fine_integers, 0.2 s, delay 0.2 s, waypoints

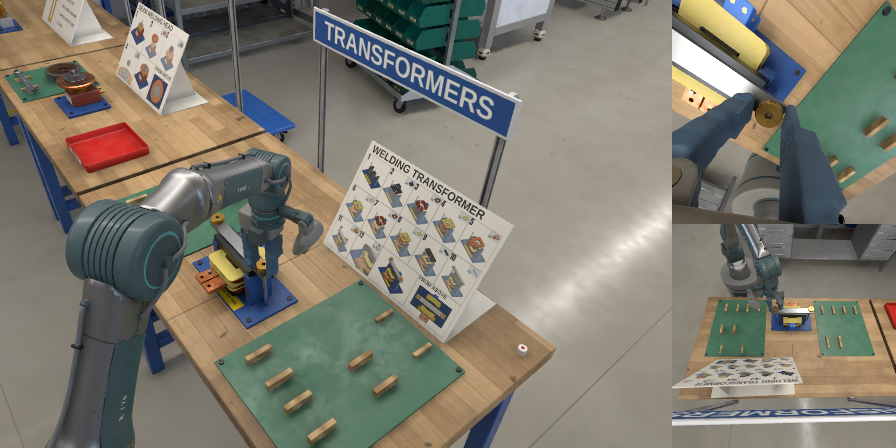R 508 311 131, -1 0 -100, 38 -93 0, 38. Base. Camera 114 -413 929, 48 61 -63, 81 -59 4
50846,31051,13106,30796,6046,-107,3798,0,0,0

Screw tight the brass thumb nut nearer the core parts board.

50656,31143,13141,31100,4203,-109,2498,6,-95,0
